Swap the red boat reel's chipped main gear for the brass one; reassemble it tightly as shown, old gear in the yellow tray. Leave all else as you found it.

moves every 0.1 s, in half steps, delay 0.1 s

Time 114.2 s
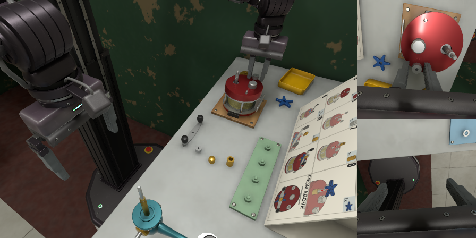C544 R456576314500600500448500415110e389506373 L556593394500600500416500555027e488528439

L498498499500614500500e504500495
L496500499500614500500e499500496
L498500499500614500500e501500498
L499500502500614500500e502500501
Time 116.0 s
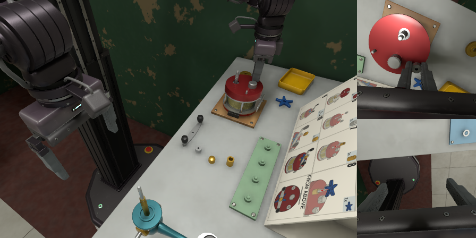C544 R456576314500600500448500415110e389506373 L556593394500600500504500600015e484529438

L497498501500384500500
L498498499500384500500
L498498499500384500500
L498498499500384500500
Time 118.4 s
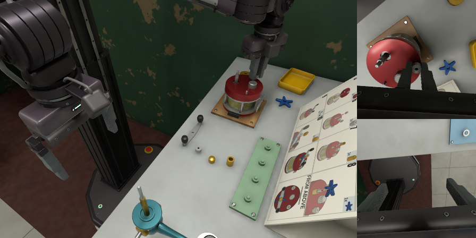C544 R456576315500600500448500415110e389506373 L556592394500600500589500546015e484529428

L497500501500394500500e502500501
L497498501500434500500
L499498502500478500500
hold
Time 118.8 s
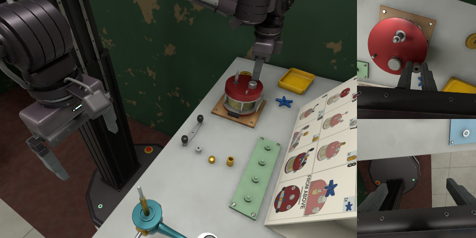C544 R456576314500600500448500415110e389506373 L556592394500600500536500593015e484529428

hold
hold
Le496500511
hold
L497498501500502500500e493500514
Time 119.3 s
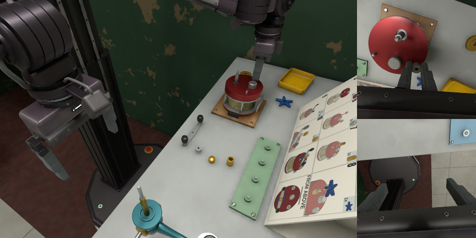C544 R456576314500600500448500415110e389506373 L556592394500600500535500594015e484529429

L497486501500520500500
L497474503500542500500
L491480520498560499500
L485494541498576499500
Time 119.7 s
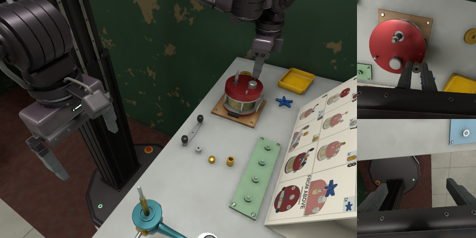C544 R456576314500600500448500415110e389506373 L555589394500600500555500583015e483529437

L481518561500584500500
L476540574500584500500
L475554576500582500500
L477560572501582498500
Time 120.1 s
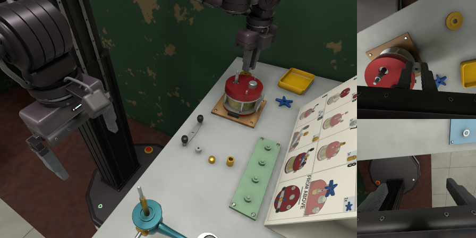C544 R456576315500600500448500415110e389506373 L552593406500600500591501542016e471527437

L481566561501584498500e462490499
L484570552500584500500e483494517
L487560536500584500500e500500523
L494546517498582499500e512502527
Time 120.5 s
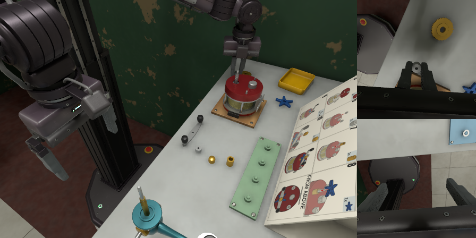C544 R456576314500600500448500415110e389506373 L547610421500600501596500471015e464525437

L498532506498572499500
L497522501500556500500
L499512497500530500500
L500506500500510500510
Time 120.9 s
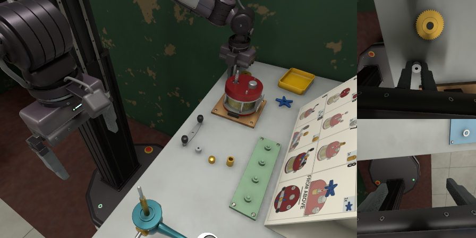C544 R456576315500600500448500415110e389506373 L547616423500600500572500430015e466525442

L498504499
hold
hold
hold
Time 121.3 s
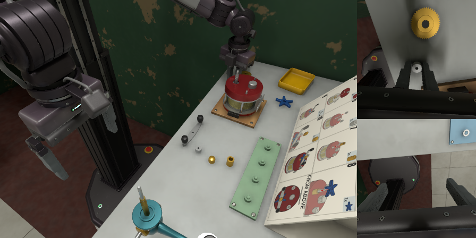C544 R456576314500600500448500415110e389506373 L546617423500600500568500427025e467525442

hold
hold
hold
L500486500500510500500
L500474500500522500500
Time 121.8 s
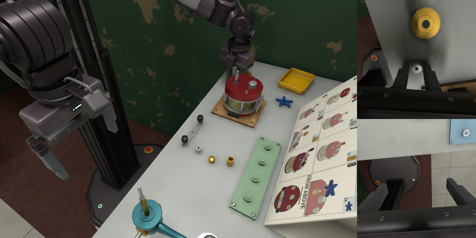C544 R456576314500600500448500415110e389506373 L547617422500600500568500427025e467525442

L497466501500534500500
L498460499500540500510
L500448494500542500500
L502436482500544500500
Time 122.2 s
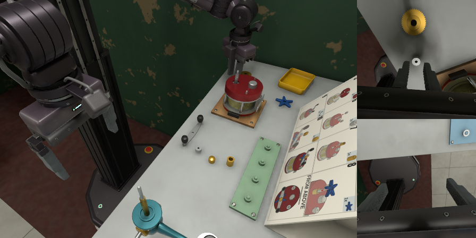C544 R456576315500600500448500415110e389506373 L547607422500600500542500409026e465524445

L504428459500544500500
L506428434500542500500
L508438418500542500500
L509452410499542502500
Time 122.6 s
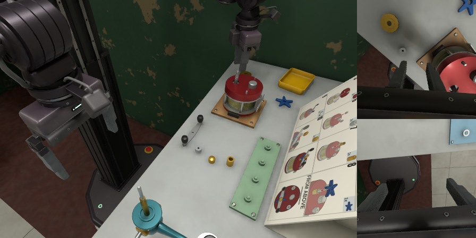C544 R456576315500600500448500415110e389506373 L548593411501600500514500401035e465525443

L512466405499544502500
L511478404500542500500
L508494422500534500500
L505510444500526500500
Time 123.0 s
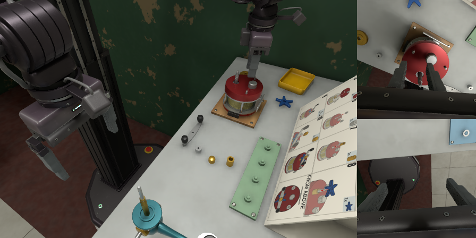C544 R456576314500600500448500415110e389506373 L551587390500600500481500402035e475528438

L502522471500514500500
L499528491
L497526501
L499518502498500499464
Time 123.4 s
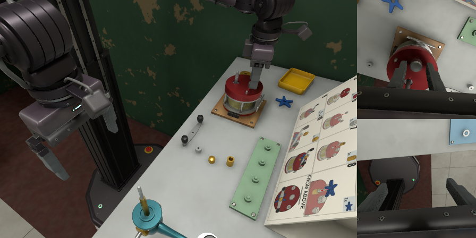C544 R456576314500600500448500415110e389506373 L551592385500600501472501404035e482528438

hold
hold
hold
L497500501
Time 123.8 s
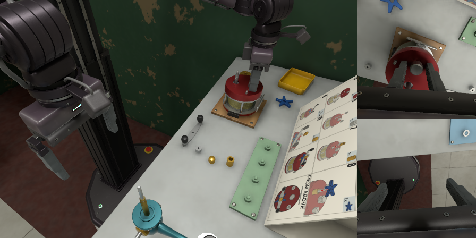C544 R456576314500600500448500415110e389506373 L551593385500600500472500404023e482528439

hold
hold
hold
L497482501
L497462501
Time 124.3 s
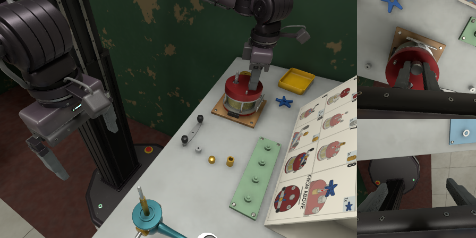C544 R456576314500600500448500415110e389506373 L551593385500600500472500404022e482528439

L497448501
L497444501
L498442499
L497444497
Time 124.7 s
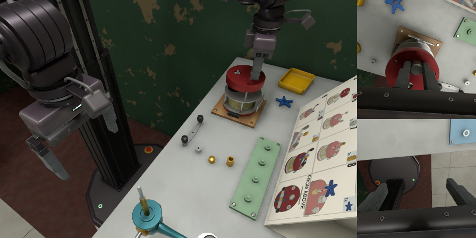C544 R456576314500600500448500415110e389506373 L551583385500600500472500404022e478528435

L485458476e497498473
L472478452
L464504434
L458526426
